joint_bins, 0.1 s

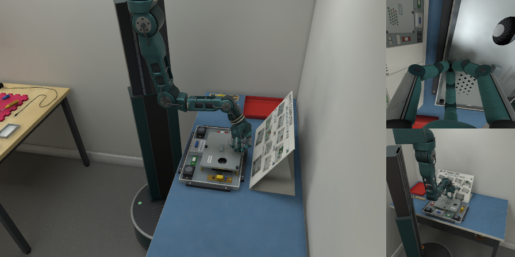R joints -61 2 92 -15 -56 -157, 286 318 71, 1 0 -100, -74 -67 -1, 8, tips 0 -12 152, 10 6 151, -11 6 151. Torso joints 825. Base. Camera 1258 -176 1043, -76 21 -62, 30 95 -5

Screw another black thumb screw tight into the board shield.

126 129 127 122 126 138 0 128 128 128 128 128 128 128 128 128 128 128 128 128
